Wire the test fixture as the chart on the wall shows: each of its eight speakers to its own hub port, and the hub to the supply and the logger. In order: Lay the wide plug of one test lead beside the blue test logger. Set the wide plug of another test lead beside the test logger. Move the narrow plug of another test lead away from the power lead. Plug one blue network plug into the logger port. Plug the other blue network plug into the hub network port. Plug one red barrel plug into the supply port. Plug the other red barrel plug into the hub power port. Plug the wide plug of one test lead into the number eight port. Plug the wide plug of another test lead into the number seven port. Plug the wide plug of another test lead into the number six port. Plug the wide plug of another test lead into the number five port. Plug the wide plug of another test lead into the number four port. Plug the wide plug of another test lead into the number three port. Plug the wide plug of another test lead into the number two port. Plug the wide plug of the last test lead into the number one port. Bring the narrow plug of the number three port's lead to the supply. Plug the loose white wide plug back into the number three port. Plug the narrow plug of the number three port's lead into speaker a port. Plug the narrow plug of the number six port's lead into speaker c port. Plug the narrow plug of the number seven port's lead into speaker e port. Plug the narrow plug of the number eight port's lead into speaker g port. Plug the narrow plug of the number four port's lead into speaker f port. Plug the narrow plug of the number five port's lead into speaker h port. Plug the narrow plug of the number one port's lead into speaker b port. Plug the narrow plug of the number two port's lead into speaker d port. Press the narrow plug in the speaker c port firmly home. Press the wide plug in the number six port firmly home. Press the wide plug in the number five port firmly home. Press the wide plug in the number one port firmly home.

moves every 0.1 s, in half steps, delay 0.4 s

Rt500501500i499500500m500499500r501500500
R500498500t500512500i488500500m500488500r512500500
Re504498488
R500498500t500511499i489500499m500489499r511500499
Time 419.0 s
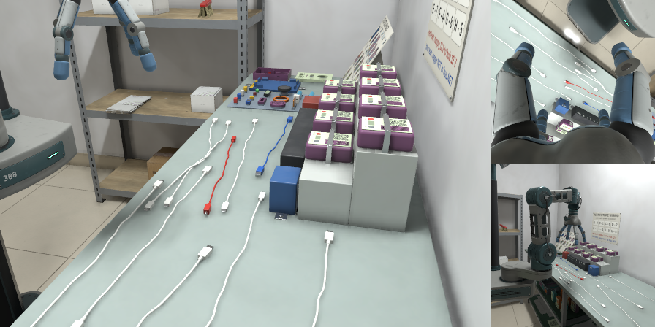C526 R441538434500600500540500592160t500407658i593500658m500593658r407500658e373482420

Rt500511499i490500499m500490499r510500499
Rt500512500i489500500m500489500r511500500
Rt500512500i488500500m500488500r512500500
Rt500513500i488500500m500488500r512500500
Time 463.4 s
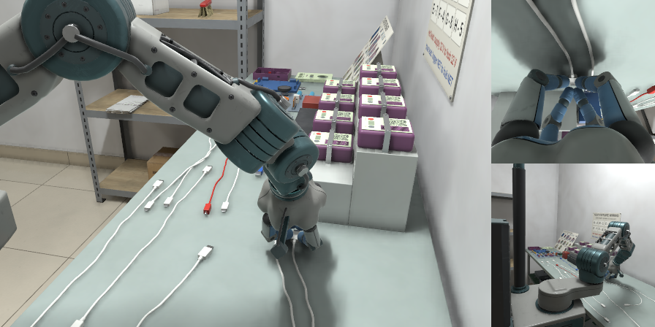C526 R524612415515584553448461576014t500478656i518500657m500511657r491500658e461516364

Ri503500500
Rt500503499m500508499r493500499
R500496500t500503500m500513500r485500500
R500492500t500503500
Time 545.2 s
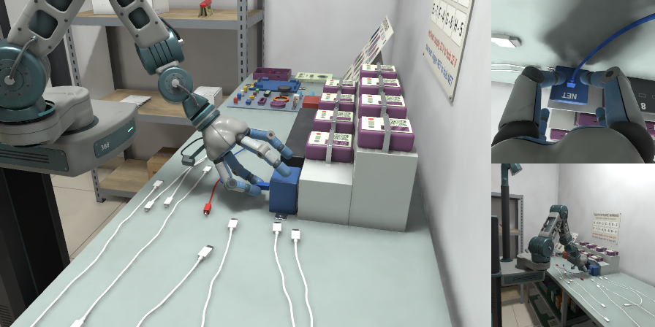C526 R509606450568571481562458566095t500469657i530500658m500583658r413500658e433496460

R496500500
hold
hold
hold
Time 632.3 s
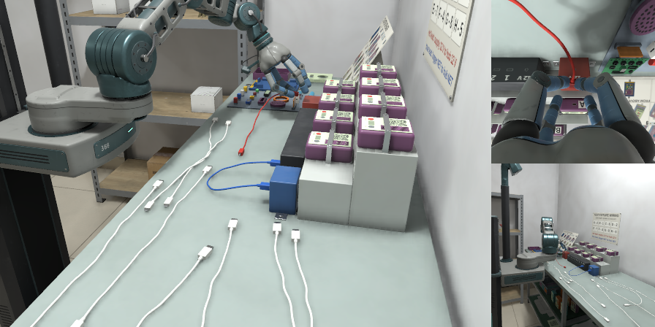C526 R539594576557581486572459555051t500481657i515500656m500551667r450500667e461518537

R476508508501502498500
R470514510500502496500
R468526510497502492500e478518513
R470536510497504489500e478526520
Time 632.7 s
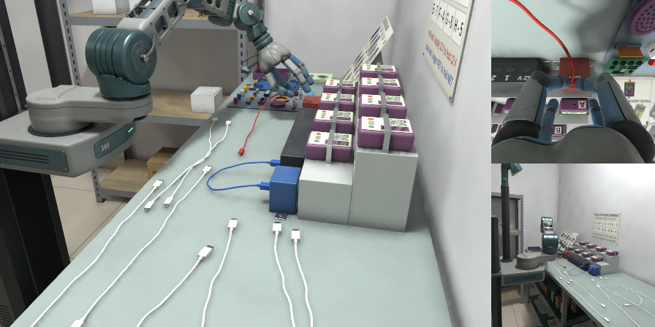C526 R538594576557581486572459555060t500481657i515500656m500560666r441500666e461517537

R478540509497506489500e483532525
R483538507497506489500
R488532505497504492500
R491522504498502495500
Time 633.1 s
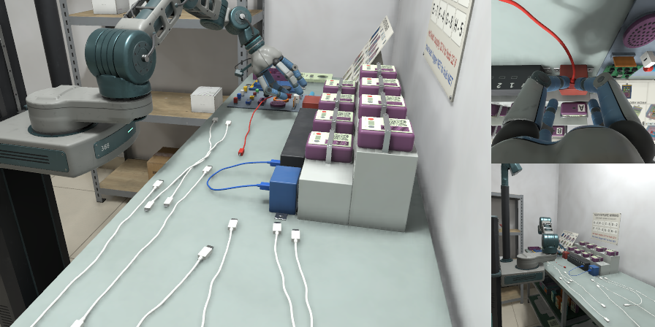C526 R532598578560578485571456554060t500481657i515500656m500560666r441500666e456521540

hold
hold
hold
hold
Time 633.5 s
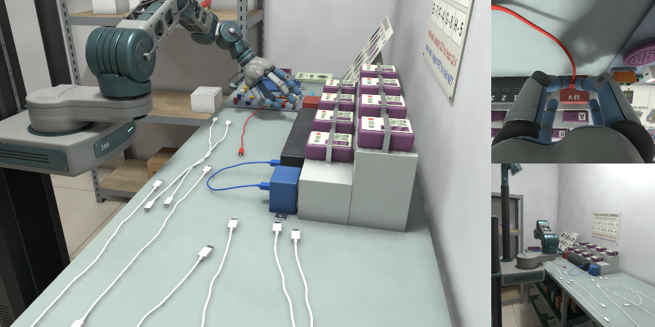C526 R529605580565574481570452553060t500481657i515500656m500560666r441500666e454526544

Rm500506498r494500498
hold
Rm500506498r493500498
Rm500506497r491500497
Rm500506497r490500497
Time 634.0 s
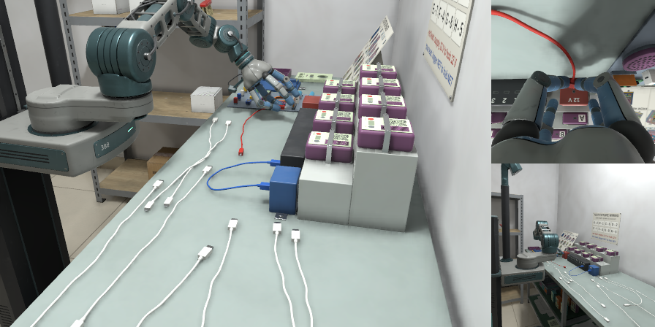C526 R528606580565573481570452553061t500481657i515500656m500560666r440500666e454526544

Rm500506497r489500497
Rm500508497r488500497
hold
hold
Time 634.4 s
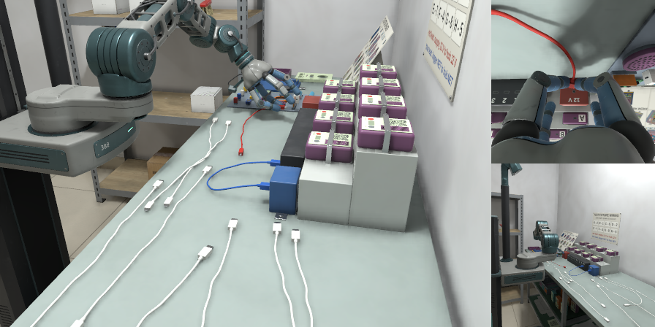C526 R528606580565573481570452553068t500481657i515500656m500568663r431500663e454526544

R505500498
R515502497501496498500
R529502492499492497500
R535502489499492497500
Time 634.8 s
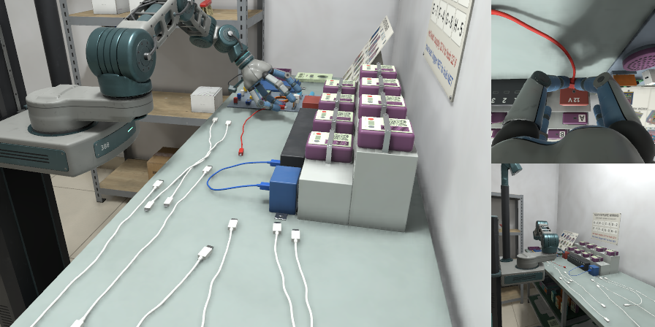C526 R528606580565573481570452553077t500481657i515500656m500576660r418500660e454526544

R535500489499492497500
R530500493501494498500
R522500493500496500500
R513500496
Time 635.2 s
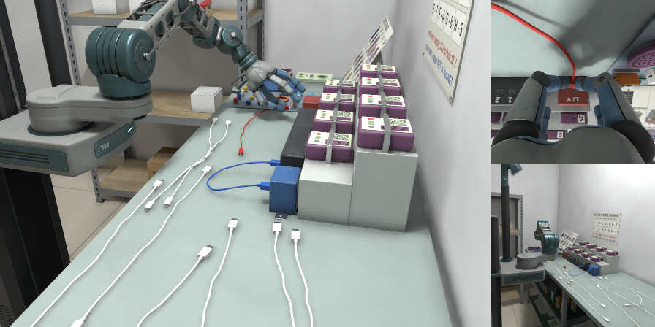C526 R534606578567572483567451556077t500481657i515500656m500577660r418500660e456526543

hold
hold
hold
R502500501
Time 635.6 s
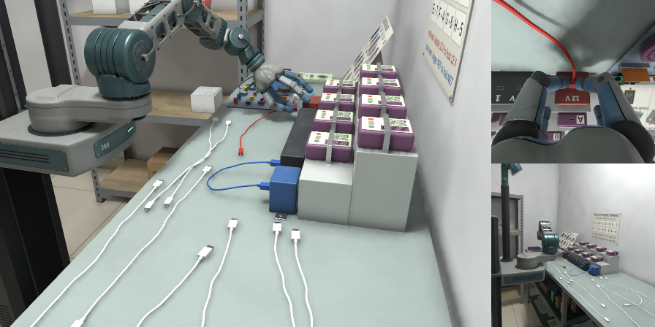C526 R539606577568572485565451558077t500481657i515500656m500577660r418500660e459526541

R504500500
R505498498
R507498499
R508498497
R505500498
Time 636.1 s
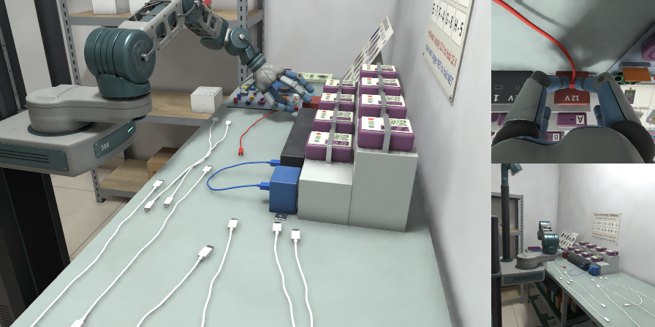C526 R539606577568572485565451558077t500481657i515500656m500577660r418500660e459527541

hold
hold
R503500499m500506498r495500498
R504500497
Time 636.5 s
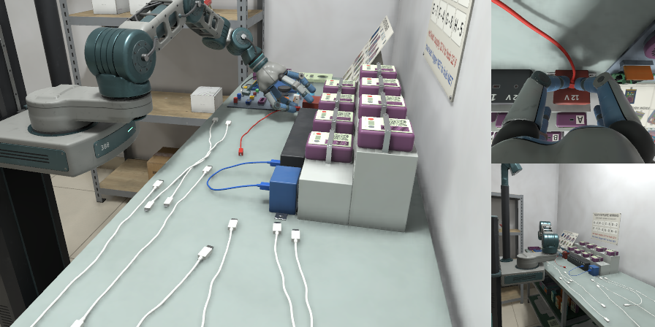C526 R540606577568572485565451558077t500481657i515500656m500577660r418500660e460527541

R506498496
R509498496
R514498494501500498500
R517500493
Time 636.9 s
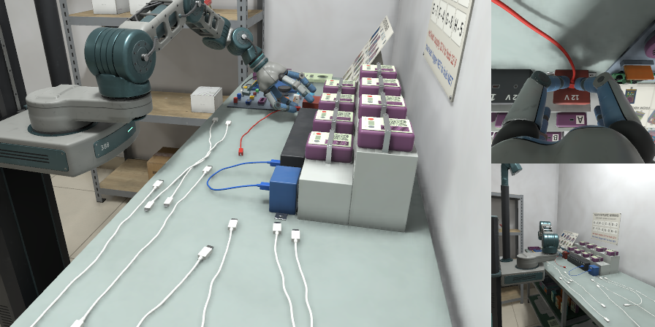C526 R541606577568572485565451558080t500481657i515500656m500580659r415500659e460527541

R518500491
R520500492
R520500492
R520500488
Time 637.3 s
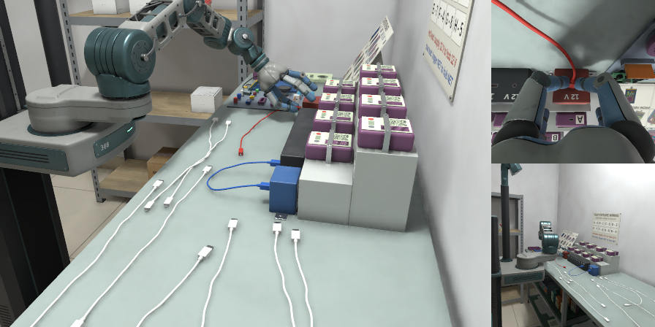C526 R542606577568572486565451558083t500481657i515500656m500583658r413500658e461527541

hold
hold
hold
hold
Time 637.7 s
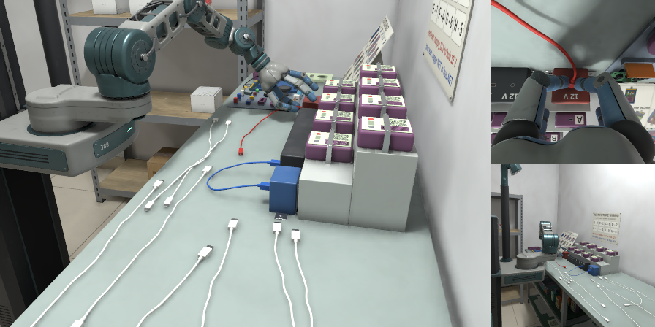C526 R542606577568572486565451558083t500480657i514500656m500583658r413500658e461527540

R510500494
R507500495
R505500496
R502500496
R499500497
R498500499
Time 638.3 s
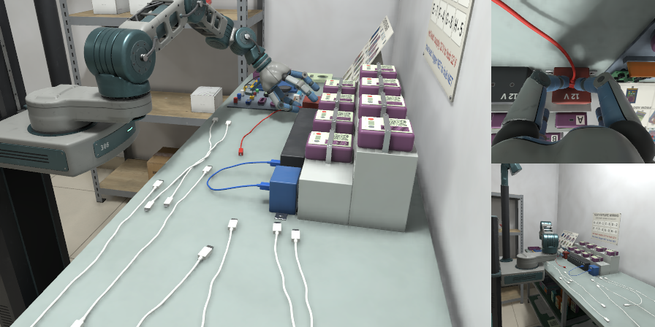C526 R543606577568572486565451558083t500480657i514500655m500583658r413500658e461527540

hold
hold
R498500499
hold
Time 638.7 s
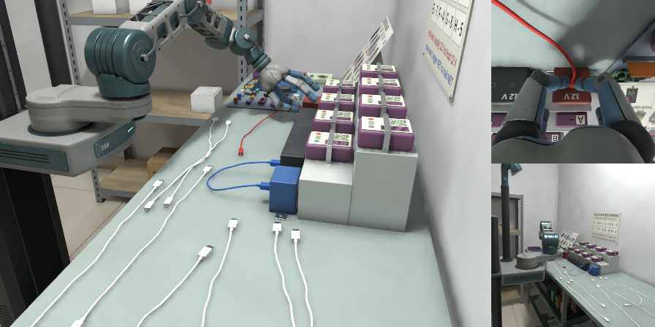C526 R543606576568572486565450558083t500480657i514500656m500583658r413500658e461527540

R496500498
hold
R496498498
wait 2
Rt500489500i507500500
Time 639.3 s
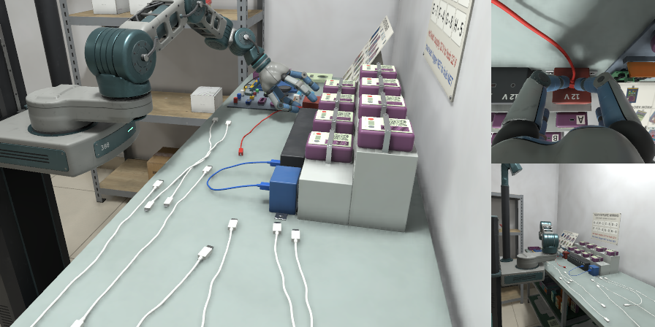C526 R543606576568571485564450558083t500481657i514500656m500583658r413500658e461527541

Rt500488499
Rt500489498i507500500
Rt500495500i507500499
Rt500502501i508500500
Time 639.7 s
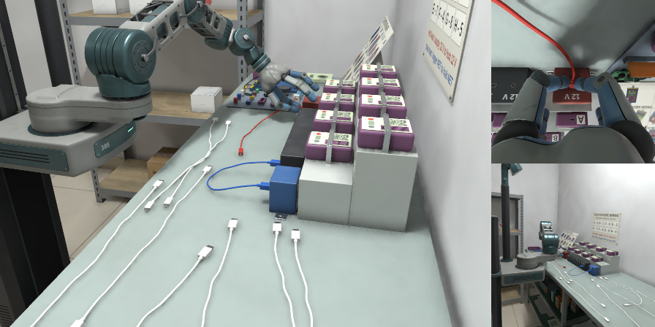C526 R543606576569571485564450558083t500480657i515500656m500583658r413500658e461527540

R500500500t500505502i505500502
Ri502500502
hold
Ri499500501
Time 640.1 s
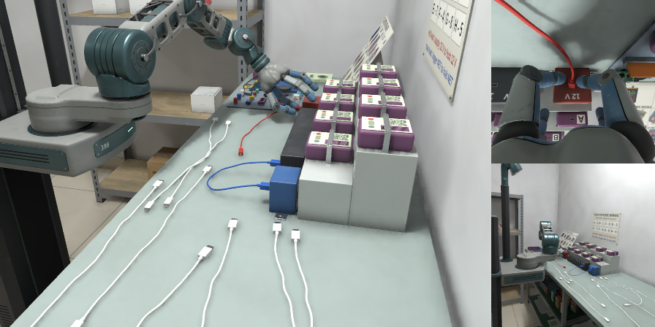C526 R542606576568571485565450558095t500468656i523500655m500583658r413500658e461527540

hold
hold
hold
hold
R502500501
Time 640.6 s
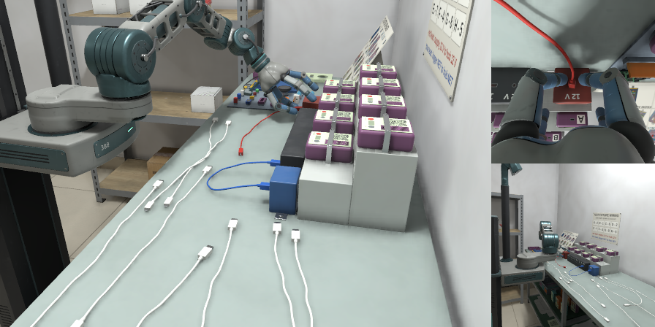C526 R542606576568571485565450558090t500473657i526500657m500583658r413500658e461527541

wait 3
R498494499
R496486500499500502500
R494478499501500507500
R495472502503502515500
R498468499506502528500
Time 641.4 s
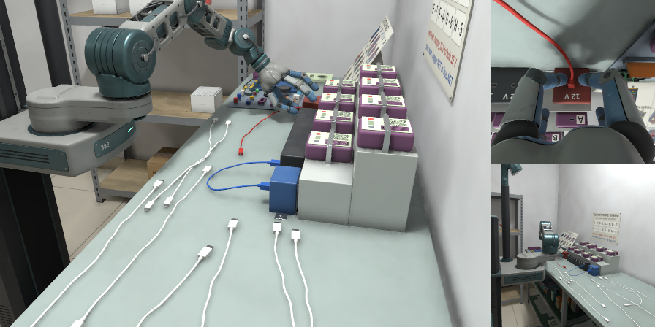C526 R542606577568571485565450558090t500473657i526500657m500583658r413500658e461526541

R500466500509502539500
R501468498511502544500
R500470500510502546500
R500478500509502536500
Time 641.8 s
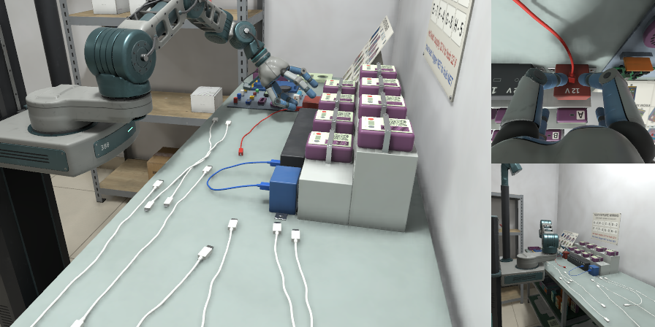C526 R541601577562577486569455557090t500474657i526500657m500583658r413500658e462522538

R502486501506500523500e527510496
R501492498503500513500
hold
hold
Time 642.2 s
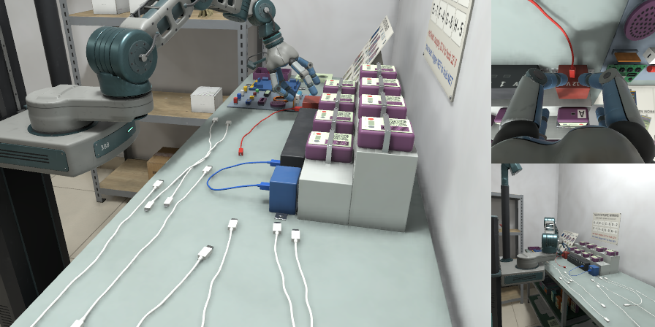C526 R540595577536593491581474553090t500474657i526500657m500583658r413500658e470518534

hold
R491500487500504500500t500505500i495500500m500495500r505500500
R479498471500508500500m500489500r511500500
R466496451499516497500m500489500r511500500
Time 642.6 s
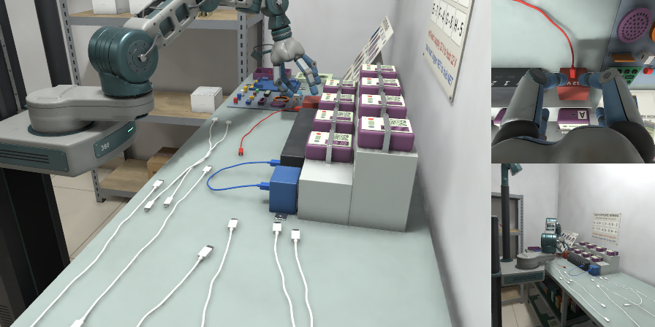C526 R540594577529596493583479552090t500474657i526500657m500583658r413500658e471519534

R459496439499526497500m500489500r510500500
R457498435499532497500m500489500r510500500
R458498438499536497500m500489500r510500500
R460500442496538498500m500489500r510500500
